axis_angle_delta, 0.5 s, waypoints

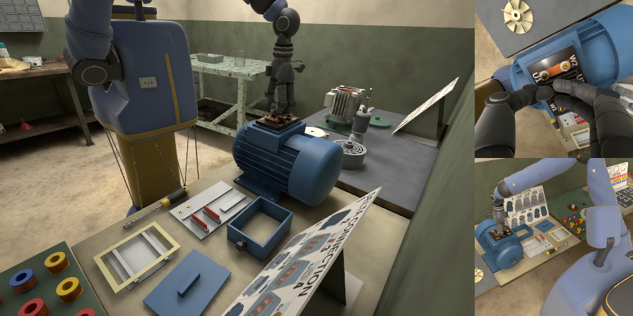R 658 184 265, 0 0 -100, 93 -37 0, 0, tips 0 -13 159, 15 8 158, -15 13 161. Camera 1155 -418 534, -65 57 -51, 65 76 2

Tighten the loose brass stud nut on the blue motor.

position: 0.3 -0.5 0.0; rotation: -0.01 0.00 -1.00 52.7; gripper: 0.0; thumb: 0.0 0.4 -0.3; index: 0.0 0.0 0.0; middle: 0.0 -0.6 -0.3
